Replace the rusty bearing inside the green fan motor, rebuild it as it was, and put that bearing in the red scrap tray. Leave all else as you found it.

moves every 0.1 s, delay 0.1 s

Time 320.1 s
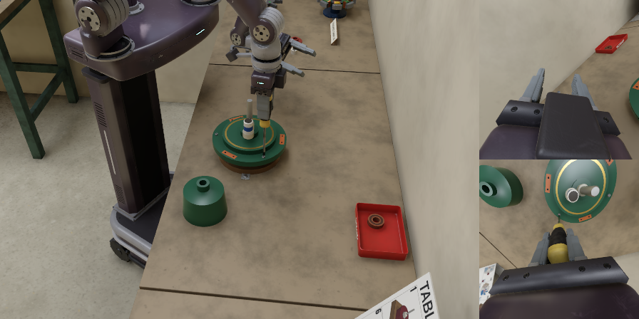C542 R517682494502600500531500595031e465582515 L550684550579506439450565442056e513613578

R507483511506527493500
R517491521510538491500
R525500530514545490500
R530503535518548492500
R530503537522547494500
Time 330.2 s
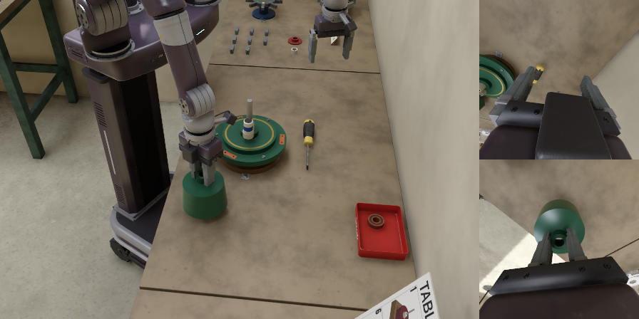C542 R479704461501600500578499437030e453589490 L567689566500600501598500519094e521584587

R509450517
R514455527
R518460535500500500500
R520463538
R520465539
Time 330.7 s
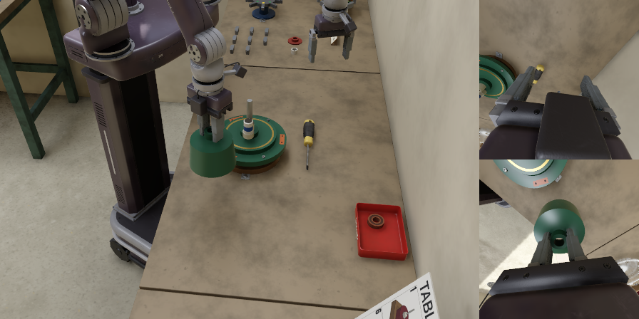C542 R487681476500600499578499437030e449574507 L567689566500600501598500519094e521584587

R520466540
R520468541
R522471542
R523482545
R524493548
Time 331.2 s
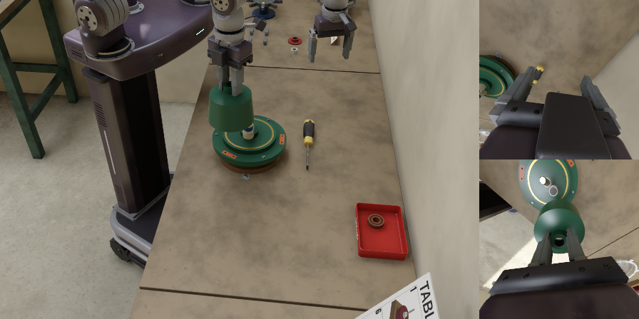C542 R498666498500600499577499437030e447567521 L567689566500600501598500519094e521584587

R524504546
R521514540
R513525527
R506534514
R501537505e522515497
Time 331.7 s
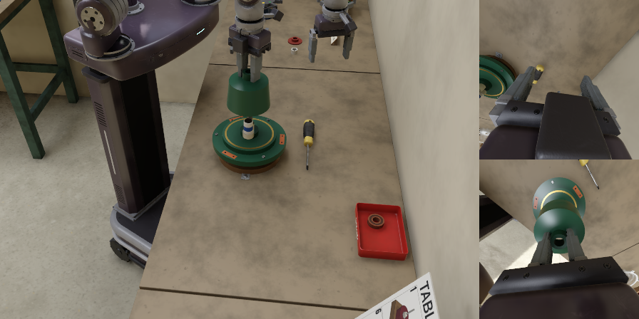C542 R507676516500600500578500437030e457572526 L567689566500600501598500519094e521584587

R499533501e520514496
R499524500e514512496
R499515500e509509498
R498509500e506506499
R498507501e505505499
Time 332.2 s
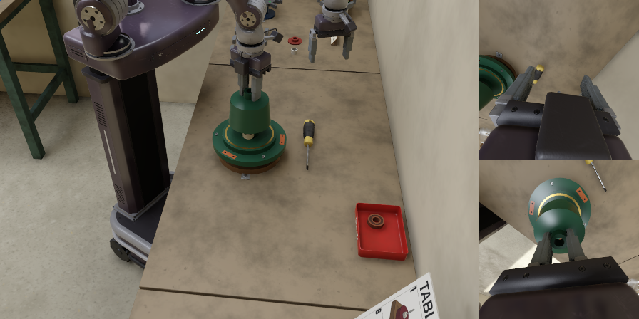C542 R508688516500600500578500437030e464577525 L567689566500600501598500519094e521583587

R499505500e504504499
R499504500e503503499
Re502502499
hold
hold
